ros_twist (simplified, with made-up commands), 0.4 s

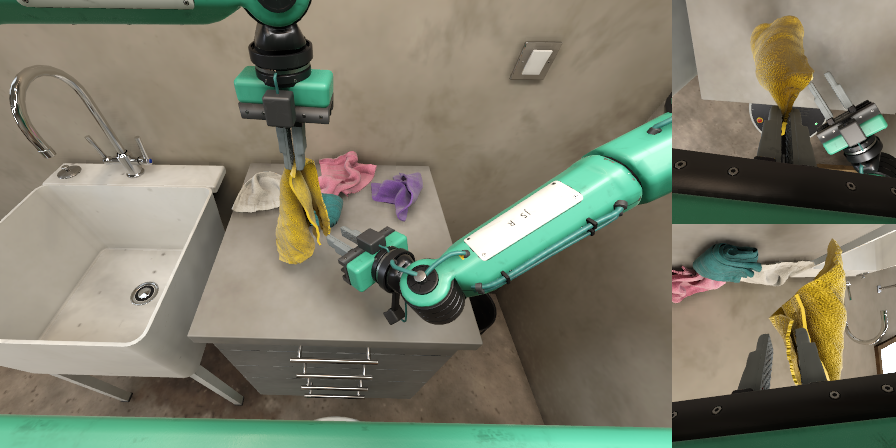R 472 0 1036, 72 60 -35, -64 77 0, 24. L 485 68 1201, 0 0 -100, -10 -99 0, 6. Base. Camera 134 1 1457, 66 1 -75, 2 -100 0

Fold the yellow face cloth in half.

right_twist: {linear: {x: 0.038, y: 0.032, z: -0.019}, angular: {x: 0.00, y: 0.00, z: 0.00}}
right_gripper: {position: 0.024}
left_twist: {linear: {x: 0.000, y: 0.000, z: 0.000}, angular: {x: 0.00, y: 0.00, z: 0.00}}
left_gripper: {position: 0.004}
cmd_vel: {linear: {x: 0.000, y: 0.000}, angular: {z: 0.000}}
